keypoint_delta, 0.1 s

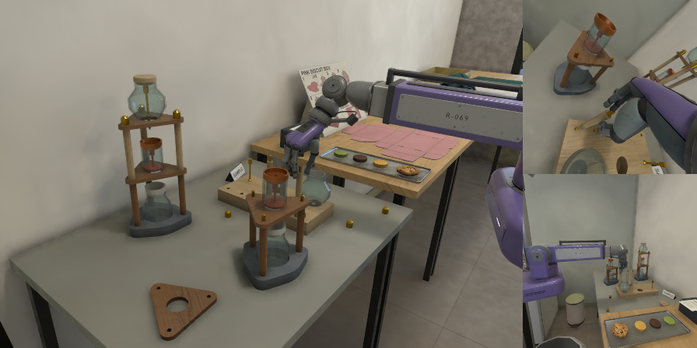R 112 411 973, 0 100 0, -88 0 -48, 27, tips 15 26 122, 24 69 123, 6 68 123, -8 31 79, -18 32 70. Base. Camera 587, 1 40 92, 100 -2 0

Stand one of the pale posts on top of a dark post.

R500502500t500500500i500500500m500501500r500500500l500500500 B500500500
